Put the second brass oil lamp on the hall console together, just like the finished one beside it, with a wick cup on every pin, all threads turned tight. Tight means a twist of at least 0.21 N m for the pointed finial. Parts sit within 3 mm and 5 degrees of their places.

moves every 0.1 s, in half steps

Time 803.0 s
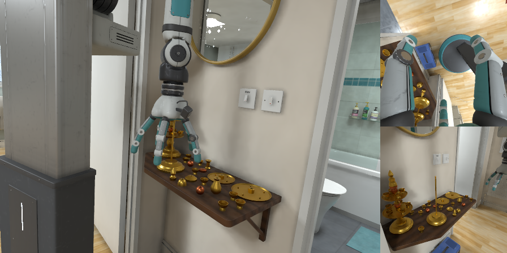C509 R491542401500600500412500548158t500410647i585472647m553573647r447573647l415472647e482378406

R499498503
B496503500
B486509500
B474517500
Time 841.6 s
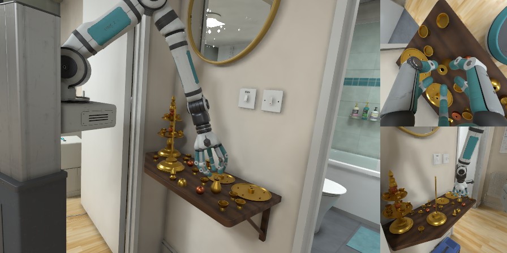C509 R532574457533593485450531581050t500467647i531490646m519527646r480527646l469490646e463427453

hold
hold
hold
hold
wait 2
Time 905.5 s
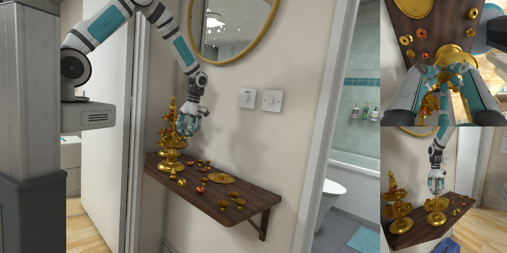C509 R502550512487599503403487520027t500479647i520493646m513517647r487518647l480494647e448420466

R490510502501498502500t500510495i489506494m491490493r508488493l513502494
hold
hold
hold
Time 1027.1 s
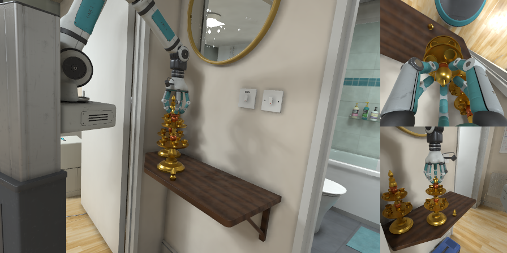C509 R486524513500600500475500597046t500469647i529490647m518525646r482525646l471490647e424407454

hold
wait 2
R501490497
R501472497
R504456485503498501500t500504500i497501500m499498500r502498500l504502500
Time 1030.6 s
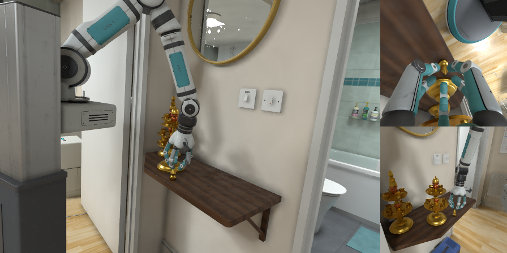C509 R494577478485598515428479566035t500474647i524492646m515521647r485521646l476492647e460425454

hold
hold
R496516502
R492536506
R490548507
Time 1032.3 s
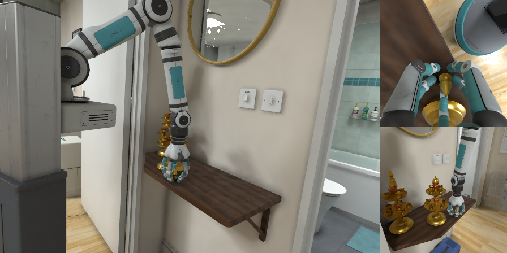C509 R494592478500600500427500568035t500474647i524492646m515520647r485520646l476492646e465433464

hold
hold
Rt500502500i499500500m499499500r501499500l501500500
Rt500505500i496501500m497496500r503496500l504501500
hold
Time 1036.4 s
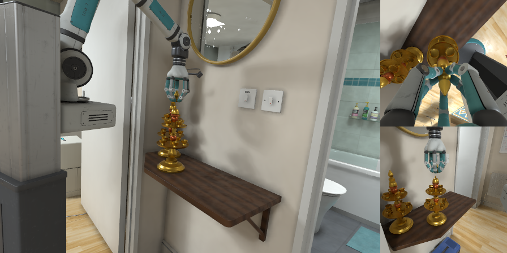C509 R487512513500600500411500455020t500483645i518494646m512516646r489515646l484494645e420405450

R495508504
R499504498i471505481m481479483r517475480l524511483
hold
hold
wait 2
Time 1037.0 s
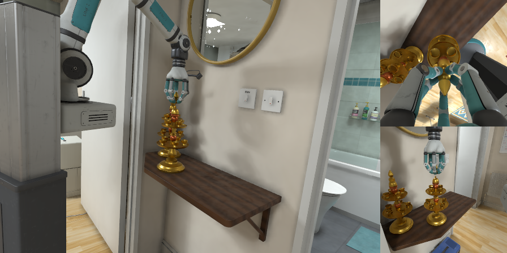C509 R487513513500600500411500455020t500483646i518494646m512516646r489515646l484494645e420405451

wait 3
R501500497
R501504497
R500508496
R500510496
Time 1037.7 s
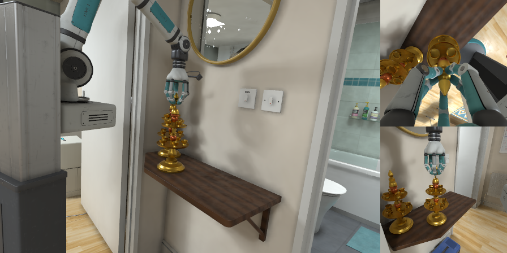C509 R487514513500600500411500455020t500483646i518494646m512516646r489515646l484494645e421405451

R501510497
R499508498
R499508498
R499508498
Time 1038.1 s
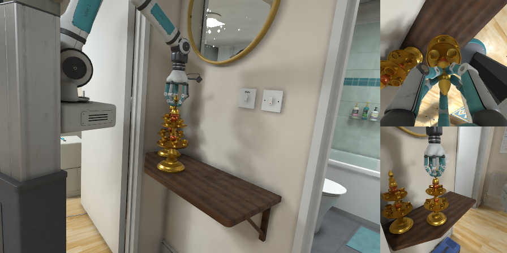C509 R487517513500600500411500455020t500483646i518494646m512516646r489515646l484494645e421406452

R499510498
hold
R500502496
hold
Ri471504481m481480483l524512483
R500500496500502500500t500517490i473503482m482481484r516477481l522512484
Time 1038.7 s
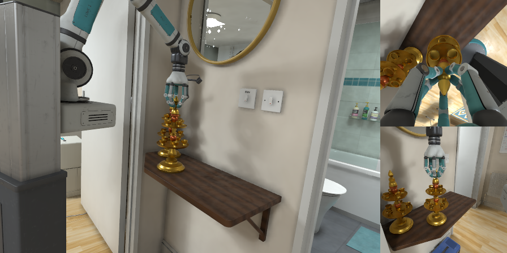C509 R487518513500600500411500455020t500483646i517494646m512516646r489515646l483494646e422406452

R500500496500534500500t500514492i477502486m484485488r514480485l519511488
R500500496500576500500t500512493i480501488m486488490r512483487l516510489
R500502496500600500500t500510494i482500490m487489491r511484489l514509491
R500502496500606500500t500510495i483500491m488490493r510485490l513508492
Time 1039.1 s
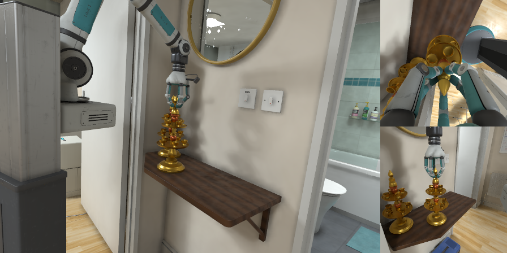C509 R487518513500600500400500499021t500483646i517493646m512516646r489515646l483494646e422406452

R499502498500606500500t500509495i484500491m489491493r510486490l512508492
R499502498500608500500i485500492m489492494r510486491l512508493
R501502497500608500500t500509496r509487492
R501502497500606500500i486500493m490493494l511507493
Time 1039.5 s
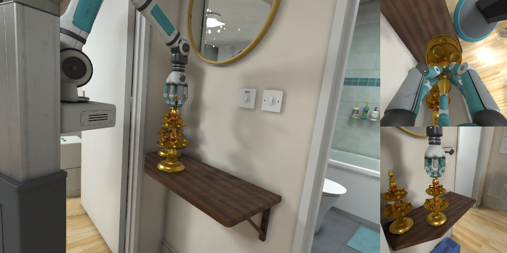C509 R487518513500600500429500570021t500482646i518493646m512516646r489515646l483494646e422406452

R499502498500606500500
R499502498500606500500l511507494
R501502497500606500500t500508496r508487492
R501502497500608500500
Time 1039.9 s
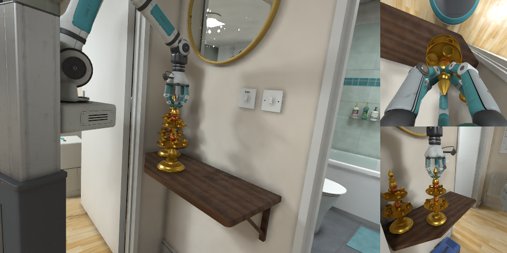C509 R487518513500600500499500600022t500482646i518493646m512516646r489515646l483494646e422406452

R501502497500608500500m490493495l512507493
R502502499500606500500
R502502499500606500500
R502502499500606500500
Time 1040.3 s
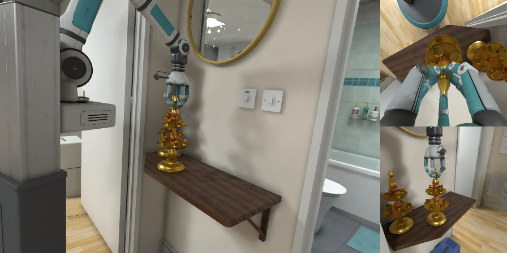C509 R487518513500600500570500571022t500482646i518493646m512516646r489515646l483494646e422406452

R502502499500606500500i487501493l511506493
R502502499500606500500
R502502499500608500500
R502502499500608500500
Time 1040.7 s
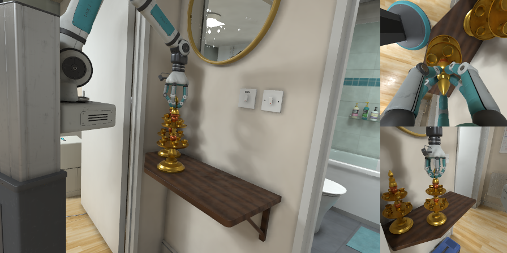C509 R487518513500600500599500510021t500482647i518493646m512516646r489514646l483493646e422406452

R501502497502606499500
R501502497502606499500
R501502497500606500500
R503502497500606500500
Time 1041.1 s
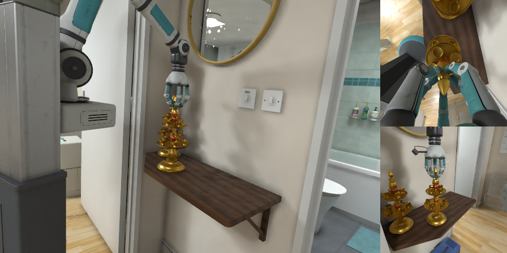C509 R487518513500600500571500430021t500482647i518493646m512516646r489514646l483493646e422406452

R503502497500606500500
R501502497500608500500
R501502497500608500500
R501502497500606500500t500505498i493501497m495497498r504493496l506503497
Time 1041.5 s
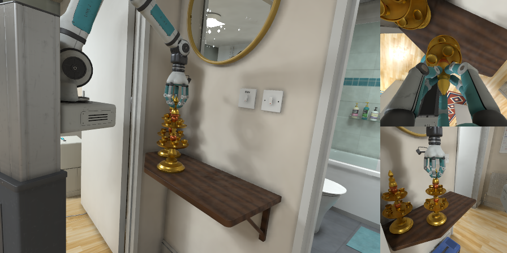C509 R487518513500600500500500400021t500482647i518493646m512516646r489514646l482493646e422406452

R501502497500606500500t500499500i500500501m500499500r500499500l501500500
R501502497500588500500i501500500m500501500r500501500l499500500
R501502497500546500500t500499500i501499500m500501500r500501500
Rm500501499r500501499l499500499
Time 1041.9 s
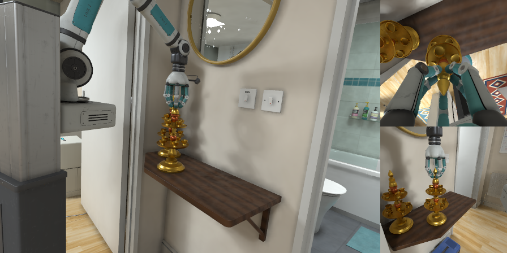C509 R487518513500600500445500417025t500480647i519493646m513517646r488516647l481493646e422406452

Rt500499500i501499500m500501500r499500500
Rt500496500i504499500m502504500r497503500l496499500
R501500497500488500500t500495499i503499500m503504500r497503500l496498500
R501500497500448500500t500497500m502502500
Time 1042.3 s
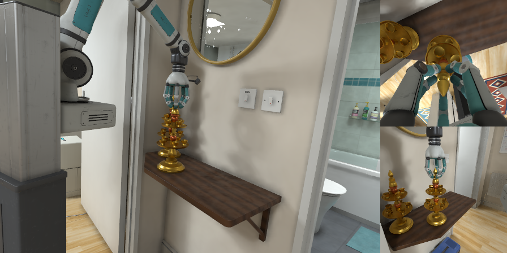C509 R487518513500600500447500415031t500477647i521492646m514519646r486518646l478492646e422406452

R499498498500410500500t500498500i501500500r499502500l499500500
R499498498500396500500i501501500r500501500
R499498498500394500500i501501500l500501501
R501498497500394500500i501501500
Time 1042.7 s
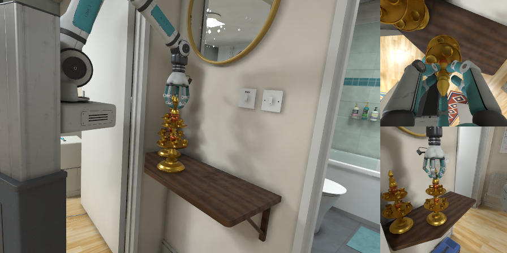C509 R487518513500600500516500401034t500475647i523492646m515520646r485520646l477492646e422406452

R499498498500394500500l499500501
R498498496501394502500i501500500
R498498496501392502500
R501498497500392500500
